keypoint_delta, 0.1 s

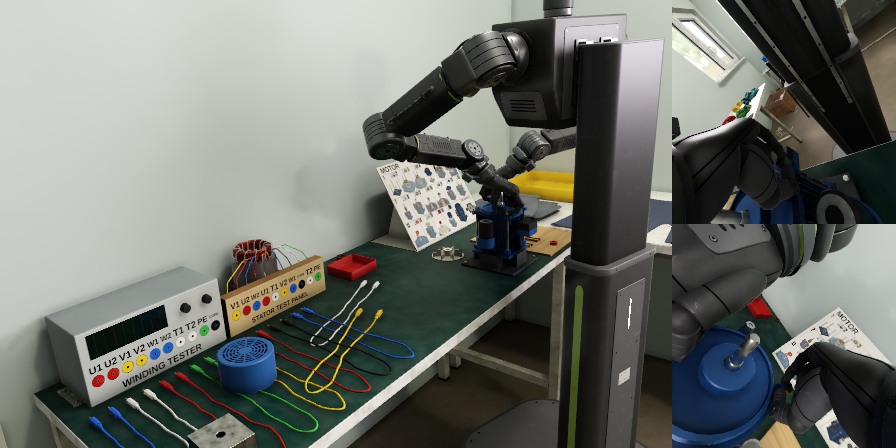R 436 459 1588, -9 100 2, -95 -9 29, 2, tips 16 28 90, 15 49 93, 5 37 55, -8 33 50, -18 33 45. L 442 460 1454, 9 100 -4, -92 10 38, 2, tips 15 -28 90, 15 -50 92, 6 -37 54, -8 -33 49, -18 -34 44. Base. Camera 627, -2 29 96, 100 8 0

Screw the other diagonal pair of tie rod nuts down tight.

R502499501494500504504501503t501510495i503487492m500500499r500500499l500500499 L500499502505499497496499499t500489495i502510494m500499498r500499499l500500500 B500500500
